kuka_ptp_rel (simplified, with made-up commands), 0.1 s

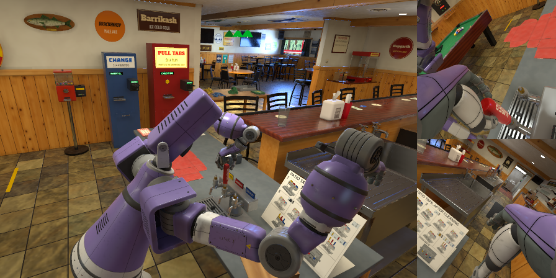R joints 120 62 -24 76 71 -106 -2, 498 -453 522, 21 7 -97, 97 12 22, 96, tips 15 -12 123, 21 106 124, 4 106 125, -12 107 122. L joints 147 17 -117 80 130 -116 -165, 464 128 305, 1 1 -100, 78 -63 0, 32, tips 16 -21 124, 24 -68 125, 5 -67 125, -11 -43 56. Torso joints 416. Base. Camera -152 -737 881, 47 80 -38, 87 -49 4

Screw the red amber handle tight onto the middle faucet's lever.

R: PTP_REL {A1 0.04, A2 -0.03, A3 -0.01, A4 0.04, A5 -0.02, A6 -0.03, A7 0.05}
L: PTP_REL {A1 -0.41, A2 1.18, A3 -0.79, A4 -2.14, A5 5.07, A6 1.58, A7 9.13}
L: GRIP(32.4)
L: SET_ring({ring_x 0.0, ring_y -0.7, ring_z 1.6})
